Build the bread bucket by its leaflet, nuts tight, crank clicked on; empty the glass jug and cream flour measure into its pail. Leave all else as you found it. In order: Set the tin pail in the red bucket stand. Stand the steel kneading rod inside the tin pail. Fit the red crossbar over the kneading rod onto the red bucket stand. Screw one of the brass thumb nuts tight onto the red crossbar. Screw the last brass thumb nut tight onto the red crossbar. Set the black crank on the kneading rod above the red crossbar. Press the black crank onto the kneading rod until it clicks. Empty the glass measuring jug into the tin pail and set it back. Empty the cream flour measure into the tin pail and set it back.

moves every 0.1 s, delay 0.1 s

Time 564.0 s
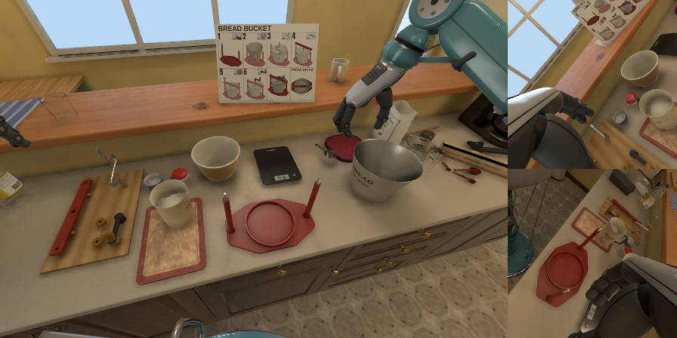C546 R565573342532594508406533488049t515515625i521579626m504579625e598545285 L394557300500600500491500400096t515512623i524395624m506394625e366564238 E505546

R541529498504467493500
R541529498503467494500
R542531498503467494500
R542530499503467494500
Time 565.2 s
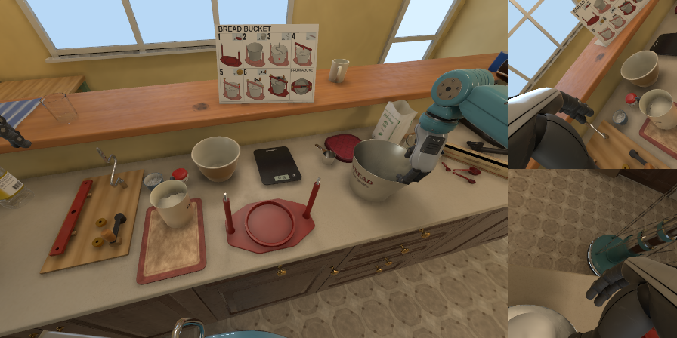C546 R604601342518585549470552420050t515515625i521579626m504579625e612553272 L394557300500600500491500400096t515512623i524395624m506394625e366564238 E505546

hold
R500508503t500505500i500495500m500495500
R501518506t500510499i500493499m500497499
R502529508t500502500i500497500m500498500
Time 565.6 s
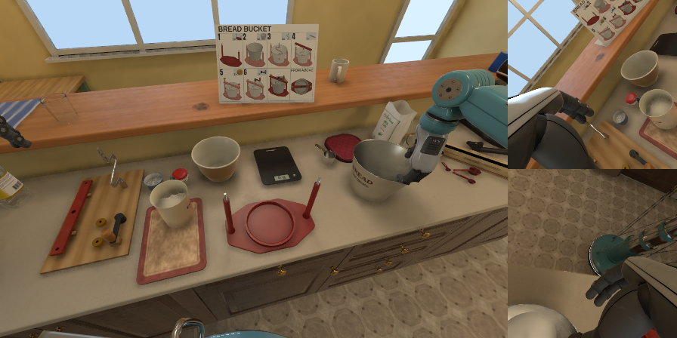C546 R604602343518585549470553420049t515515625i521578626m504579625e612553273 L394557300500600500491500400096t515512623i524395624m506394625e366564238 E505546

R502535510t500505499i500496499m500498499
R502535509499500500500t500498500i500501500m500498500
R501530508m500498500
R501526506
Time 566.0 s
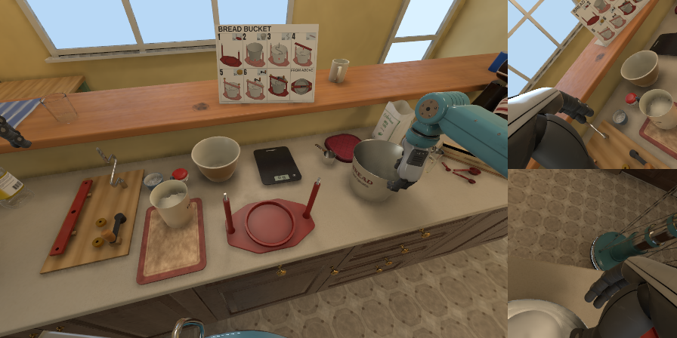C546 R605615347518586548470552420038t515521624i521573625m504575625e607558276 L394557300500600500491500400096t515512623i524395624m506394625e366564238 E505546

R502523506
R502522505
R502522505
R502521505
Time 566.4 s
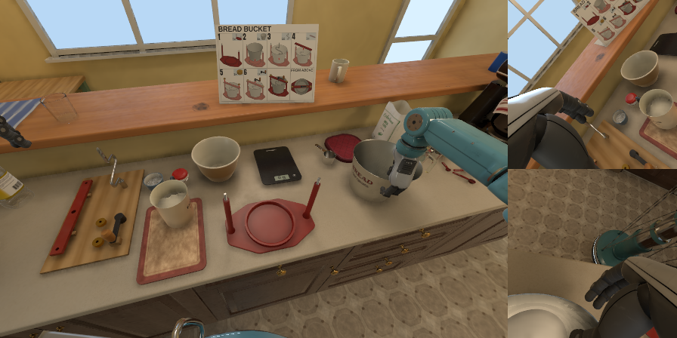C546 R606627349518586548470551420040t515519624i521574625m504574625e601563279 L394557300500600500491500400096t515512623i524395624m506394625e366564238 E505546

R501518504
R501510502
hold
R500500500
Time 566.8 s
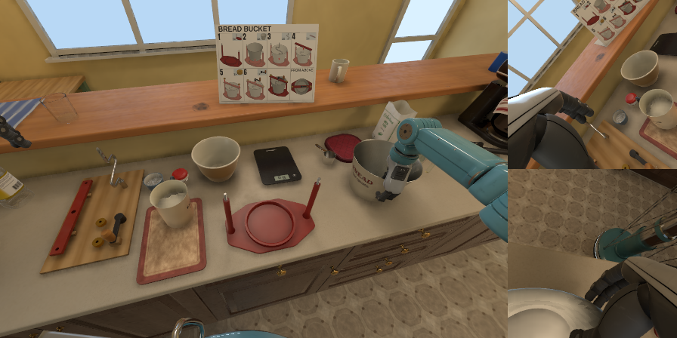C546 R606633351518586548470552420040t515519624i521574625m504574625e598565281 L394557300500600500491500400096t515512623i524395624m506394625e366564238 E505546

Rt500502500i500498500m500498500
Rt500504500i500496500m500496500
Ri500496500m500496500
Rt500504500i500496500m500496500
Rt500504500i500496500m500496500
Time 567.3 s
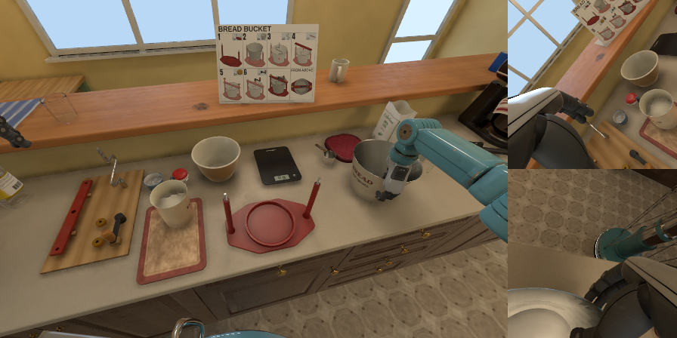C546 R606633351518586548470552420034t515522624i521571625m504571625e598565281 L394557300500600500491500400096t515512623i524395624m506394625e366564238 E505546

Ri500496500m500496500
Rt500504500i500496500m500496500
Rt500504500i500496500m500496500
Rt500504500i500496500m500496500
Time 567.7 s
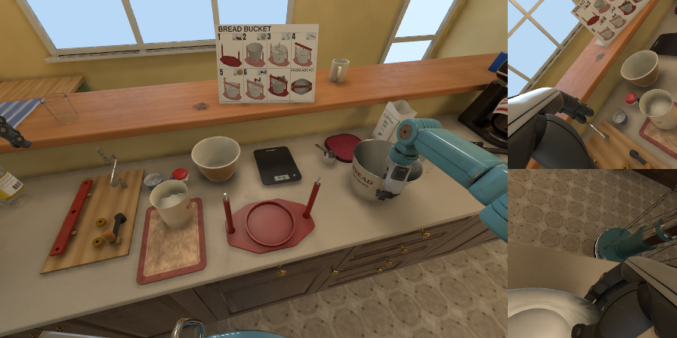C546 R606633351518586548470552420025t515526624i521566625m504566625e598565281 L394557300500600500491500400096t515512623i524395624m506394625e366564238 E505546

Rt500504500i500496500m500496500
Rt500504500i500496500m500496500
Rt500504500i500496500m500496500
Rt500504500i500495500m500496500
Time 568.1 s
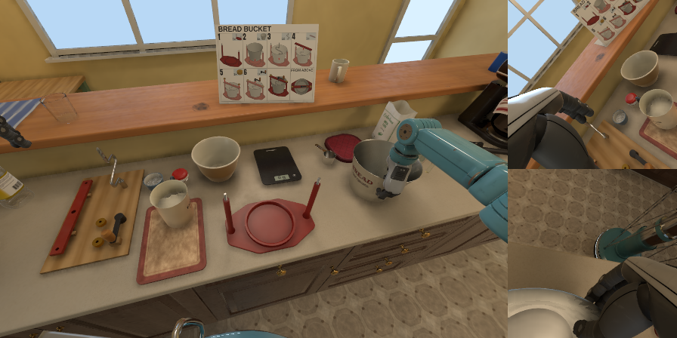C546 R606633351518586548470552420015t516531624i521561625m504561625e598565281 L394557300500600500491500400096t515512623i524395624m506394625e366564238 E505546

Rt500504500i500495500m500496500
Rt499504500i500495500m500496500
Rt499504500i500495500m500496500
Rt500504500i500495500m500495500
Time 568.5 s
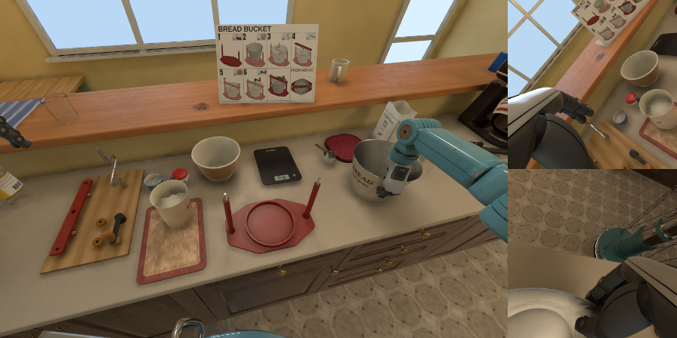C546 R606633351518586548470552420004t515536624i521555626m504556625e598565281 L394557300500600500491500400096t515512623i524395624m506394625e366564238 E505546

Rt500504500m500495500
Rt500501500i500498499m500498500
Rt501514495i499490496m500497498
Rt503528487i498481491m500492495
Rt505537479i498475486m501488493
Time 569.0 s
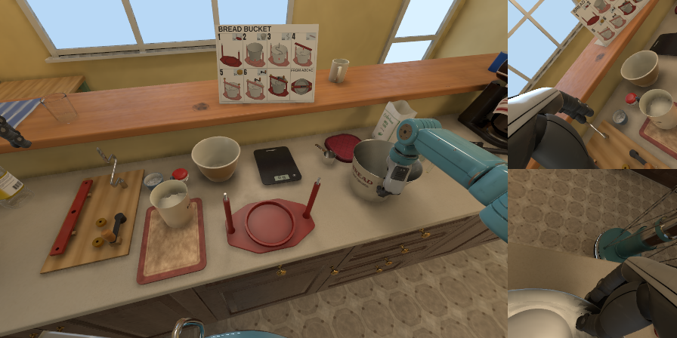C546 R606633351518586548470552420001t515538625i521553626m504553626e598565281 L394557300500600500491500400096t515512623i524395624m506394625e366564238 E505546

hold
Rt505536480i497474486
Rm499488493
Ri498475487
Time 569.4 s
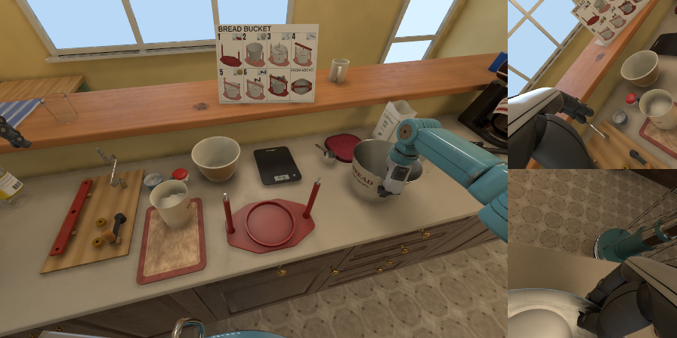C546 R606633350518586548470551420000t515540624i521552625m506553625e598565281 L394557300500600500491500400096t515512623i524395624m506394625e366564238 E505546

hold
hold
hold
hold
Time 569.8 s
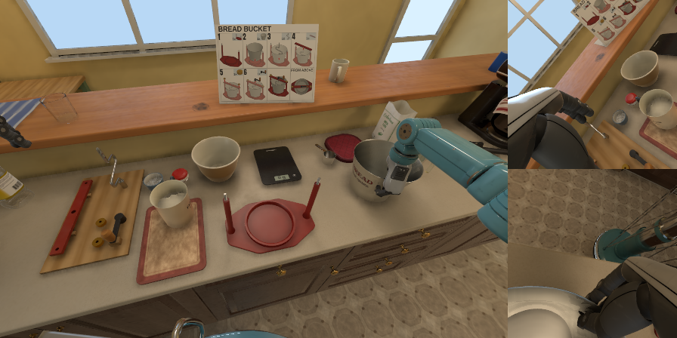C546 R606633350518586547470551419000t515540624i521552625m501552624e598565281 L394557300500600500491500400096t515512623i524395624m506394625e366564238 E505546

R500499501
hold
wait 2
R500491501
R500482501
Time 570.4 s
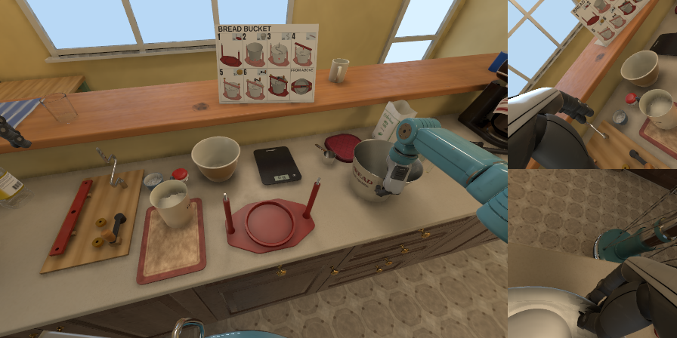C546 R606633350518586547470551419000t515540624i521552625m501552624e598564281 L394557300500600500491500400096t515512623i524395624m506394625e366564238 E505546

R499474500e514486495
R498469498t504536480i498474485e516485494
R495460496
R492452496
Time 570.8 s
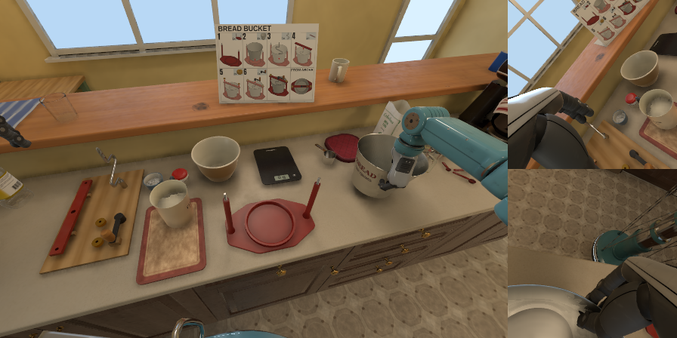C546 R605621350518586547470551419000t515540624i521553625m501552624e603558279 L394557300500600500491500400096t515512623i524395624m506394625e366564238 E505546

R490448496
R490448495
R490448495
R490448495
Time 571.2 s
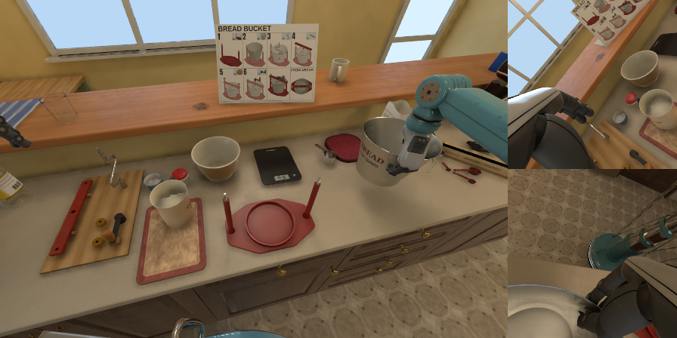C546 R601601348518586547469551419000t515540624i521553625m501552624e606551278 L394557300500600500491500400096t515512623i524395624m506394625e366564238 E505546

R489448495e503474500
R486450494502499499500t503536480m504488493e504468498
R477457489502496499500e505468496
R467467483502492499500e506471493 Le500500500
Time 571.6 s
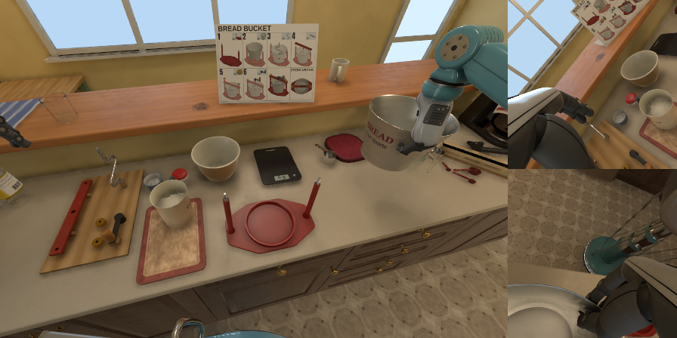C546 R597582346518586548470551419000t515540624i521553625m502552624e607542278 L394557300500600500491500400096t515512623i524395624m506394625e366564238 E505546

R458481478501488500500i498474486m500490495e506479492
R453492475501486500500e504490495
R451497474501485500500e500497500
R450498475501485501500e497495502
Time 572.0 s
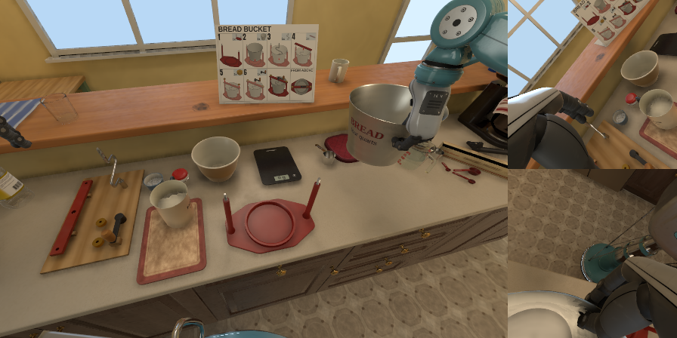C546 R578574337510586551485552416000t514540624i521552625m507553624e609534276 L394557300500600500491500400096t515512623i524395624m506394625e366564238 E505546

R449497475501485501500e494488503
R450497474502485501500e491491506
R450497474502485501500e488496509
R450497475502485501500e483494512
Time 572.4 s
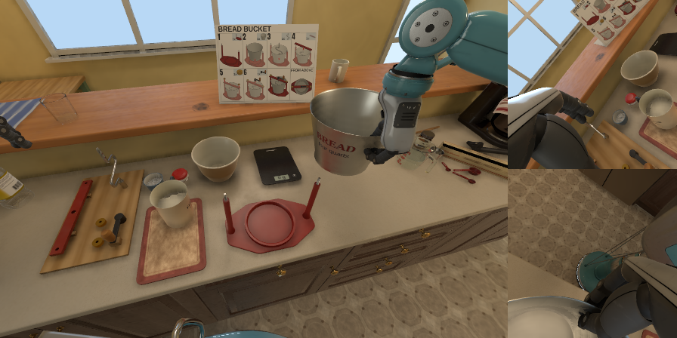C546 R557573326499585552503552415000t514540624i521552625m507553625e605530279 L394557300500600500491500400096t515512623i524395624m506394625e366564238 E505546

R449497475501485501500
R450497475501485501500
R452497476502485501500
R456497478502486501500
